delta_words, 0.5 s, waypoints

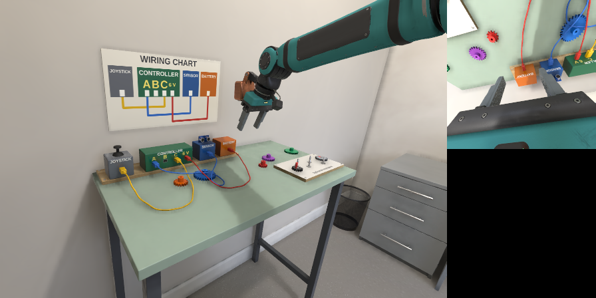R 102 169 772, -23 92 30, -79 0 -61, 69. Camera 328, 2 32 95, 100 -7 0

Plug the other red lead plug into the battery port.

R right 3 up 5 near 4 tipaway 0
